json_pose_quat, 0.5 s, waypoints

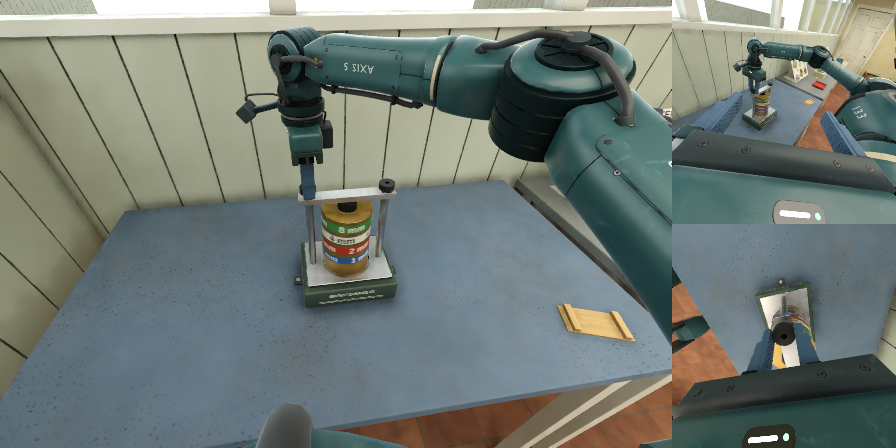R 564 -24 258, 0 -1 -100, 100 3 0, 29. L 239 271 491, 50 -85 -16, -86 -50 -3, 110. Base. Head -8 40. Camera 113 -12 548, 76 -11 -64, -14 -99 0
{"right": {"position": [0.564, -0.024, 0.258], "rotation": [0.004, 0.698, 0.716, -0.003], "gripper": 0.029}, "left": {"position": [0.239, 0.271, 0.491], "rotation": [0.312, 0.654, -0.390, 0.568], "gripper": 0.110}, "base": [0.000, 0.000, 0.000], "head": [-0.139, 0.700]}

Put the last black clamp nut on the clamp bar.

{"right": {"position": [0.565, -0.024, 0.256], "rotation": [0.005, 0.971, 0.240, 0.000], "gripper": 0.015}}
